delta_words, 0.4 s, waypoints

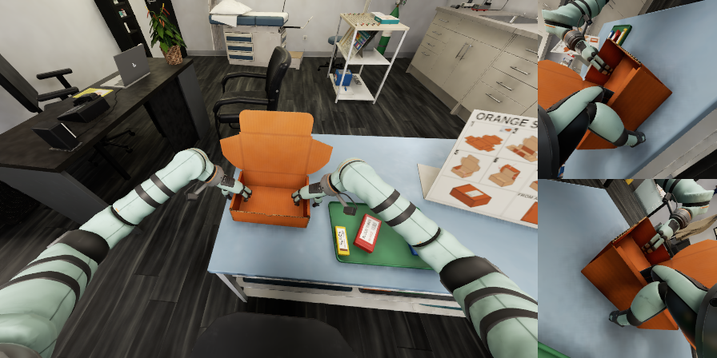R 118 514 326, 3 99 14, -99 0 17, 42, tips 13 12 104, 18 66 105, 3 66 105. L -115 514 351, 1 99 14, -100 0 6, 42, tips 13 -12 105, 18 -66 106, 3 -67 105. Base. Head 4 40. Camera 541, -1 76 65, 100 1 0

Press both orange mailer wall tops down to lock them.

R right 1 up 45 near 1 cw 2 close 1t500500500i500500500m500500500 L right 2 up 45 ccw 2 open 1t500500500i500500500m500500500 B500500500 E500500
